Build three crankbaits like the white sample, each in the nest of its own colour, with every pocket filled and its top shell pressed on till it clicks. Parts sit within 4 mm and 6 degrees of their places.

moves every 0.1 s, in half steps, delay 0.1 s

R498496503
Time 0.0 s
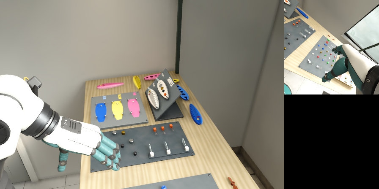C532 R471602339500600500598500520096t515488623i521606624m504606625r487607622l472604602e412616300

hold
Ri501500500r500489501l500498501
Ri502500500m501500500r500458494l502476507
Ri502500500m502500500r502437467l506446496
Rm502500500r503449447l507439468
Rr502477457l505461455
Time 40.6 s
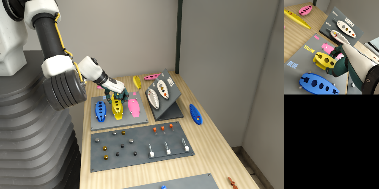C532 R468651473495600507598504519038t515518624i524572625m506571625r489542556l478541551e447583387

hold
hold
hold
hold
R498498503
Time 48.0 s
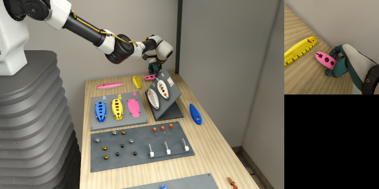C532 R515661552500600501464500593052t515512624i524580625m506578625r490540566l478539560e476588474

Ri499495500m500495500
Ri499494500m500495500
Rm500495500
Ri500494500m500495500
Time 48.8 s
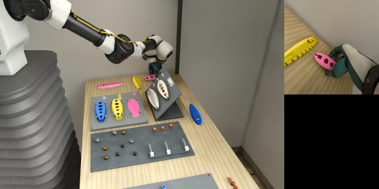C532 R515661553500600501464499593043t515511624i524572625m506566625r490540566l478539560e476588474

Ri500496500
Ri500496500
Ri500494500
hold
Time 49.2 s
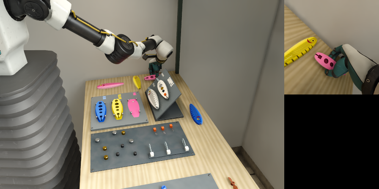C532 R515661553500600501465499593041t515511624i524568626m506568625r490540566l478539560e476588474

Rt500506500i499498500m500498500
Rt501512499i499496498m500496498r500500498l501501498
Rt501517498i499494498m500494498r500500497
Rt501517498i499492498m500493498l501501497
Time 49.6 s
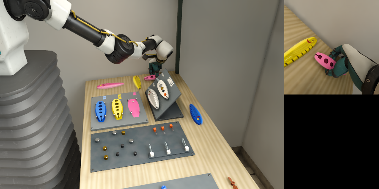C532 R515661553500600501464499593039t515513624i524568626m506567625r490540565l479539559e476588474

R495496496i499491498m499492498r500500497
R495482496t501516498r500500497l501500498
R495462496498502499500l500500498
R495434496498506499500r500500497l500500498
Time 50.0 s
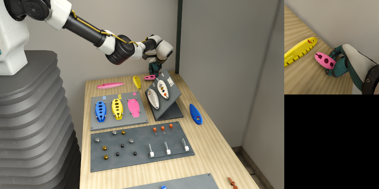C532 R515660552500600500465500594038t515514624i524567625m506566625r490540562l479540556e477588472

R491420493500512500500
R480416489500524500500r500501497l500501498
R472420488500534500500
R467428487500538500500
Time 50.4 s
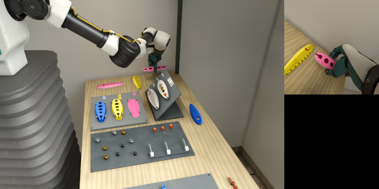C532 R512643550501600500479501598038t515514624i524567625m506566625r490541558l478541553e484584456

R469434488502538501500r500501498l500501498
R469440488502538501500
R472446490502534501500
R478456493500526500500r500501499
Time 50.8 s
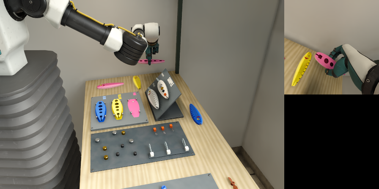C532 R507633548501600500501500600038t515514624i524567625m506566625r490541557l478542551e490577447

R484470495499518502500
R491484498499510502500
R496494499
hold
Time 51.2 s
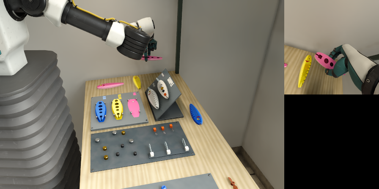C532 R505628547500600500512500599038t515514624i524567625m506566625r490542556l478542551e493571444

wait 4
R498496499
hold
hold
hold
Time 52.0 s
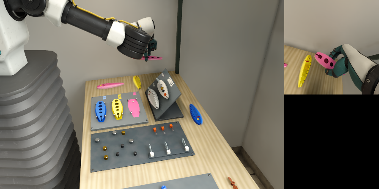C532 R505628547500600500512500599038t515514624i524567625m506566625r490542556l478542551e493570443

B499501498
B493505489
B485513475
B477521461
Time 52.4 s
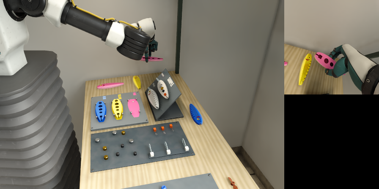C532 R506629544500600499514501599038t515514624i524567625m506566625r490542556l478542551e492570441

B470527448
B463533437
B459537430
B457539426
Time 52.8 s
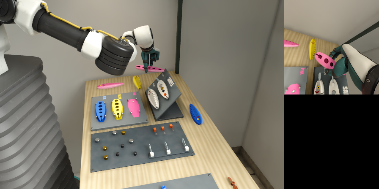C532 R505628502500600500532500595038t515514624i524567625m506566625r490542556l478542551e472569402

B458539425
B460538429
B462536434
B467530443
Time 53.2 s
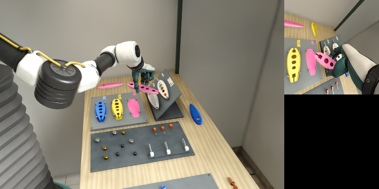C532 R495628456500600500552500586038t515514624i524567625m506566625r490542556l478542551e442570367

B473524452
B481517466
B489510481
hold
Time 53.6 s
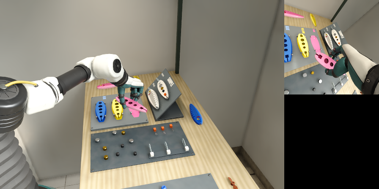C532 R487628435500600500561500580038t515514624i524567625m506566625r490542556l478542551e426571353

hold
hold
hold
hold
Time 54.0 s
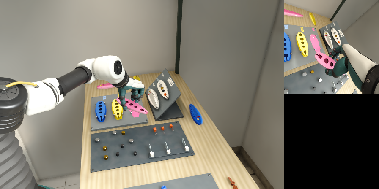C532 R488629435500600500561500579038t515514624i524567625m506566625r490542556l478542551e424571352

Rt500516498r500501500
hold
hold
hold
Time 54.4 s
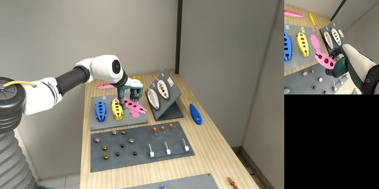C532 R487628435500600500561500579038t514514624i524567625m506566625r490543556l478542551e425570352

hold
hold
R498508522500512500500
R499520546500522500500
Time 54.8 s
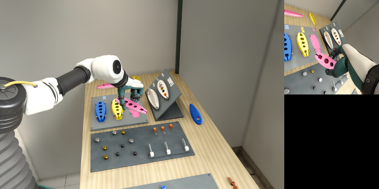C532 R488629436500600500563500578038t514514624i524567625m506566625r490543556l478542551e424573353

R499532568500534500500
R500536580498538499500
R499538584498542499500
R499538584500542497500
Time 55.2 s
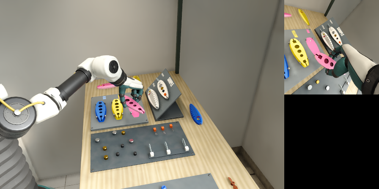C532 R488636450500600500580500560038t514514624i524567625m506566625r490543556l478542551e413598378

R499538581500542497500
R499540581498540499500
R499540581500540500500
R499540578501540498500
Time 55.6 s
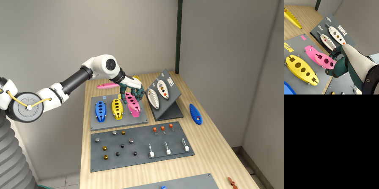C532 R488643465500600500592500539038t514514624i524567625m506566625r490543556l478542551e406604399

R499540566500534497500
R497540549500524497500
R498526524500514497500
Rt502517498m500493497
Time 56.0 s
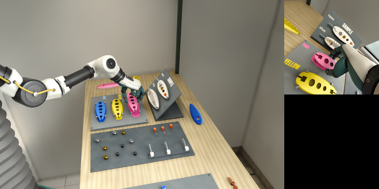C532 R488652477500600500598500519038t514514624i524567625m506566625r490543556l478542551e402602420

R498496499500500500500
hold
hold
R497496500
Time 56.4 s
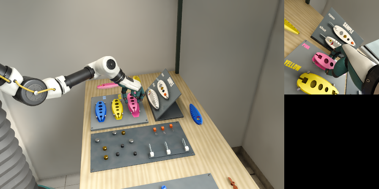C532 R488652477500600500598500519038t515514624i524567625m506566625r490543556l478542551e402602420

R500502500
R504510501501496498500
R506516499
R503516500500496500500
R500516500
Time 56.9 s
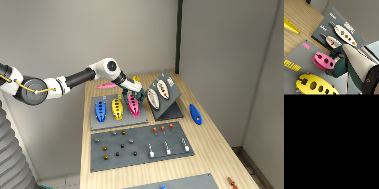C532 R489655477501600500598499521038t515514624i524567625m506566625r490543556l478542551e402602421

R497514500
R496512499
hold
hold
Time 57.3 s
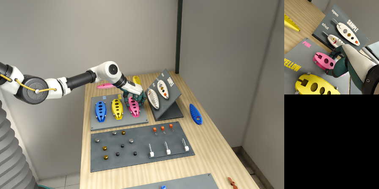C532 R489658477501600500598499521038t515514624i524567625m506566625r490543556l478542551e403601421

Rt501513499i499494499m500495499
Rt500504500i500498500m500498500
Rt500499500i500501500m500501500
Rt500497500i500504500m500503500
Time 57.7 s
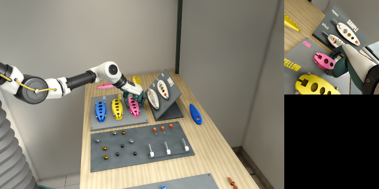C532 R489658477501600500598499521039t515513625i524567626m506567625r490543556l478542551e403601421

Rt500496500i500506500m500505500
Rt500493500i500516500m500514500r500498503l501498502
Ri500517500m500512500r500498506l501498506
Ri499515499m500511500r500499504l500499504
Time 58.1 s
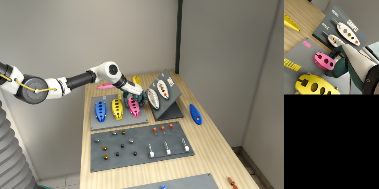C532 R489658477501600500598499521058t514506625i524580626m506578625r490541559l479540553e403601421

R498494499t501503500i499509499m500506500r500500502l500499503
R498472499t501506500i500501500m500503500r500499505l500499504
R494448498i501495500m500500501
R478446495t500510499i500493500m500495499
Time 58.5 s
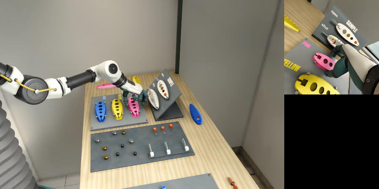C532 R489654477501600500598499521059t515510625i524586625m506583625r490540565l478538559e402602420

R462464493t502530494i499483499m500484496r500500499l501501499
R468484495t500509499i500495500m500495499r499500500l501501500
R484492498t499492501i500502500m500505501r500500501
Ri501507501l500500501
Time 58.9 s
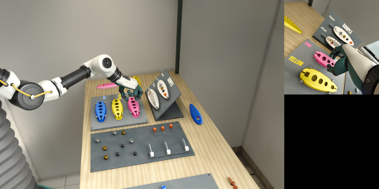C532 R484650476501600500598499521038t516524623i523577625m506576624r490540565l479539559e399605417

hold
Rt500496500
hold
hold
R498494499
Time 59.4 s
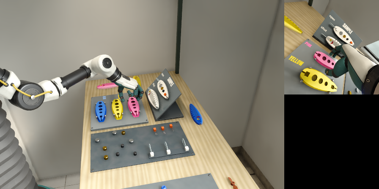C532 R484650476500600500598500521054t515513624i524581626m506582625r490540566l479539559e399604417

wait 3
Rt500499500i499501500m500499500
Rt500494501i498507501m499490497
Rt500485501i495516501m499471480
Rt501479499i494521498m500466461
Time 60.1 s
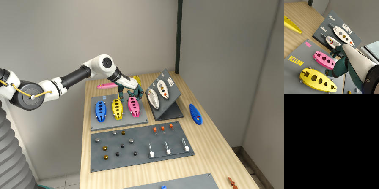C532 R484650476500600500598500521057t515509625i523586626m506575623r490540566l479539559e400604417

Rt501482498i494516497m500476457
Rt500489498i496508497m501491471
Ri498503499
Rm500499496
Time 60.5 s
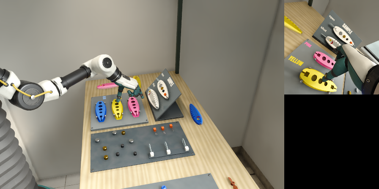C532 R484650476500600500598500521072t515488623i516605624m506544576r490540566l479539559e400604417

hold
Rm500500499
R487496482t500511502i499488502
R469494449500502500500t500516502
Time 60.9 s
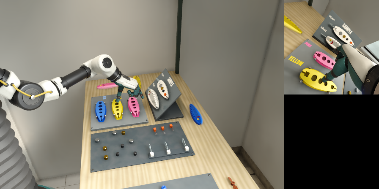C532 R484649475500600500598500521068t515490624i515603625m506544574r490540566l479539559e399605416

R454494417t500515501i500487501
R443494398t500510500i500489500
R440496393t500509500i500490500
R438498394500502500500t500512500i500490500
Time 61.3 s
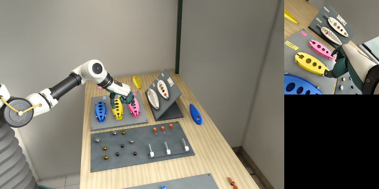C532 R474649457501600500598499520043t515507625i515586626m506544574r490540566l479539559e393611394

R440498396t500511500i500490500
R441498394t500509500i500489500
R441498394499502502500t500508500i500489500
R440498393t500507500i500494500
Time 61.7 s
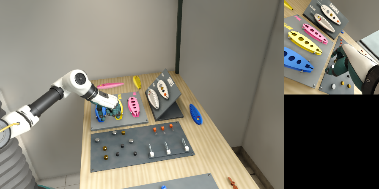C532 R464649438501600500598499519026t515518625i515575626m506544574r490540566l479539559e390610374

R447496406t500504499i500496499
R455498425t500503499i500495499
R471498453i500499500
R485498480
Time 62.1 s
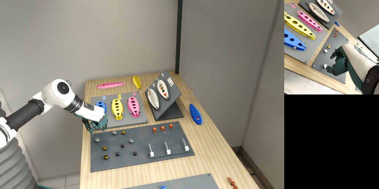C532 R454649420501600500598499519017t515524624i515568625m506544574r490540566l479539559e390597347

R497498498
hold
hold
hold
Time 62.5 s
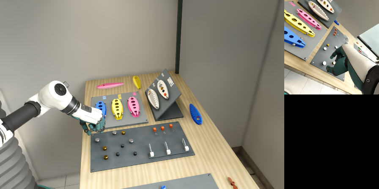C532 R454649418500600500598500518017t515525624i515569626m506544574r490540566l479539559e391593342

hold
R502500504
R502500504
hold
hold
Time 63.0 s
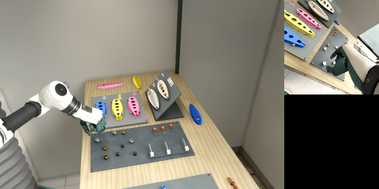C532 R454649418500600500598500519017t515525624i515569626m506544574r490540566l479539559e391594343

R499518504500502500500
R498536506
R497542508
R497534508
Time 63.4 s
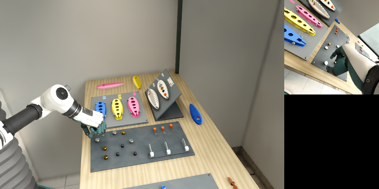C532 R454654419500600500598500518017t515525624i515569626m506544574r490540566l479539559e388597345

R498526506
R499520504
R500512503
hold
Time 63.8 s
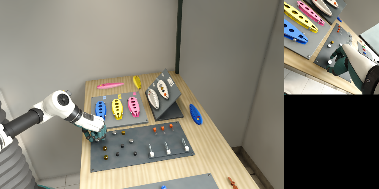C532 R454660419500600500598500518017t515525624i515569626m506544574r490540566l479539559e383602349

R499498502
hold
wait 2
Rt500503501i500494500
hold
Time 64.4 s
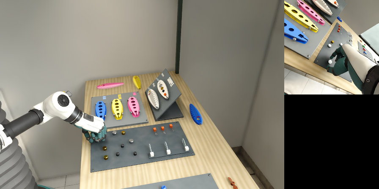C532 R454660419500600500598500518017t515525624i515569626m506544574r490540566l479539559e383601349

Rt500504500i500494500
Rt500506500i500494500
Rt500506500i501494500
Ri501493500
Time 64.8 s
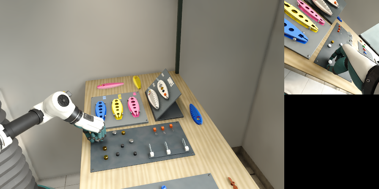C532 R454660419500600500598500518008t515530625i515562626m506544574r490540566l479539559e383601349

Rt500502499i500496499
Rt501506497i501493497m500500498r500500498l500500499
R500496503t501509497i501492497m500500497r500500497l500500497
R500482503m500500497l501500497
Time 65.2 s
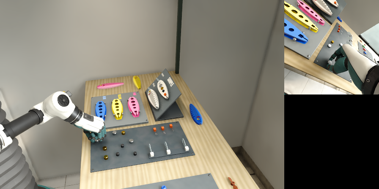C532 R454660419500600500598500518006t515530625i516559626m506544574r490540566l479539559e383601349

R499466504m500500497r500500497
R501450511m500500497r500500497l501501498
R506444525i501492497m500500497l500500498
R513456557m500500497r500500497l500500498
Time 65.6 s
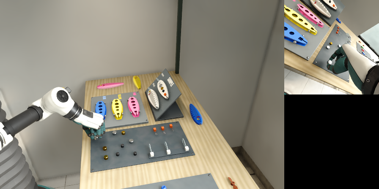C532 R454654420500600500598500518006t515531624i516559626m506544570r491540562l479539556e386599347

R521476586m500500497l500500498
R524492604
R524496608i501492498m500500497r499501498l500501499
R523498606500500500500
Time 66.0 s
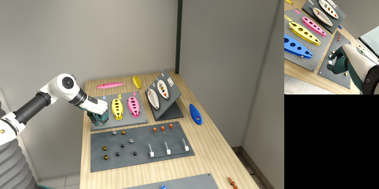C532 R458649437500600500598500518006t515531624i516559625m506544567r491540559l479540553e384611372

R524498604
R526496602
R524496604r500502499l500501499
R524496604
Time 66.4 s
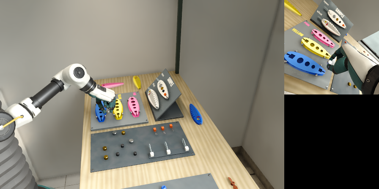C532 R463649458500600500598500518006t515531624i516559626m506544565r490541558l478541553e385614398

R523498600
R519508579
R512516553
R504514527
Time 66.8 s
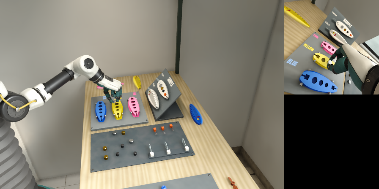C532 R467650474500600500598500518006t515531624i516559626m506544565r490542557l478542552e386611413

hold
hold
hold
hold
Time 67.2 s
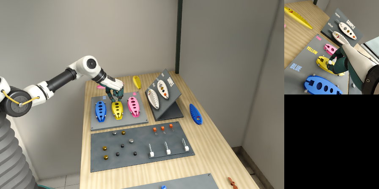C532 R468652478500600500598500518006t515531624i516559626m506544565r490542557l478542552e387610416

hold
R496496499500502500500
hold
hold
hold
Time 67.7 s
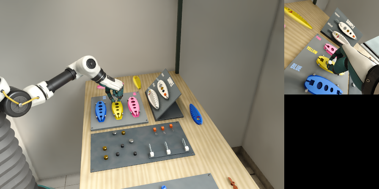C532 R467652478500600500599500517006t515531624i516559626m506544565r490542557l478542552e387610416

R500504500
R501512498
R501512498
R498510499
hold
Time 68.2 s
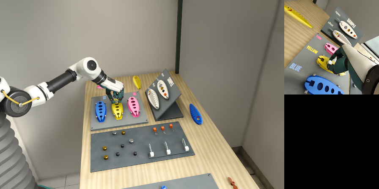C532 R468654478500600500599500517006t515531624i516559626m506544565r490542557l478542552e387610416

hold
R497498500
hold
hold
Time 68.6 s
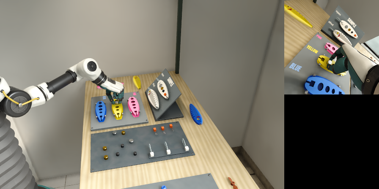C532 R468655478500600500599500517006t515531624i516559626m506544565r490542557l478542552e387610416

hold
R497494500
R497492500
hold
hold
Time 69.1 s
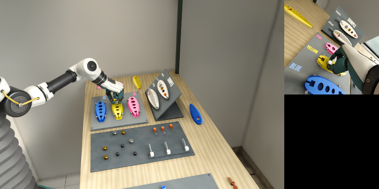C532 R468654478500600500599500517006t515531624i516559626m506544565r490542557l478542552e387610416

R499498502
R497500500
R497500500
hold
